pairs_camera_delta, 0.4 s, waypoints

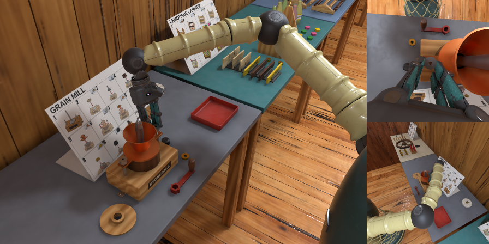R -110 6 1169, 20 89 42, -76 41 -50, 25. Base. Camera 903, 0 -77 -63

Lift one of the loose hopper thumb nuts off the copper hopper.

position x=-23 y=-10 z=+37 rotation rx=+0.0 ry=+13.3 rz=+10.8 grip=-25 | base forward=+0 left=+0 turn_left=+0.0
